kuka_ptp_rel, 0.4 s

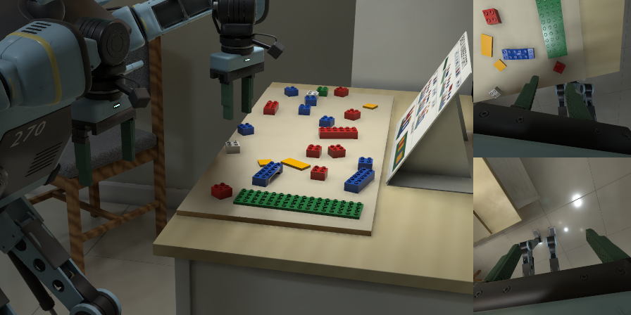R joints 138 47 -85 126 -71 97 -99, 393 -180 972, 0 0 -100, 0 -100 0, 110. L joints 151 42 -103 113 -68 88 -126, 456 176 976, 0 0 -100, -25 -97 0, 46. Torso joints 329. Base. Camera 1089 -1126 1436, -41 84 -36, 90 44 0

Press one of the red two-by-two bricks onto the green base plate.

R: PTP_REL {A1 -0.25, A2 0.03, A3 -0.16, A4 0.11, A5 -0.24, A6 -0.17, A7 0.01}
L: PTP_REL {A1 -7.86, A2 -1.54, A3 -3.85, A4 7.83, A5 -10.25, A6 -8.01, A7 -0.07}
L: GRIP(45.8)
SET_torso({t1 1.9})
